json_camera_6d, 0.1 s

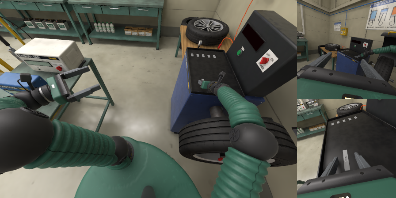R 411 -120 790, 15 -30 94, 98 16 -11, 62. L -245 -91 462, 80 -45 39, 59 72 -38, 110. Base. Camera 1489, 0 -56 -83
{"right": {"position": [0.411, -0.120, 0.790], "rotation": [0.118, -0.941, -0.318, 0.982, 0.159, -0.106], "gripper": 0.062}, "left": {"position": [-0.245, -0.091, 0.462], "rotation": [0.108, -0.534, -0.839, 0.587, 0.715, -0.379], "gripper": 0.110}, "base": [0.000, 0.000, 0.000]}

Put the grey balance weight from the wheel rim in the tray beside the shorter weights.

{"right": {"position": [0.408, -0.119, 0.794], "rotation": [0.116, -0.943, -0.312, 0.982, 0.156, -0.106], "gripper": 0.070}, "left": {"position": [-0.246, -0.092, 0.463], "rotation": [0.109, -0.534, -0.839, 0.587, 0.715, -0.379], "gripper": 0.110}, "base": [0.000, 0.000, 0.000]}
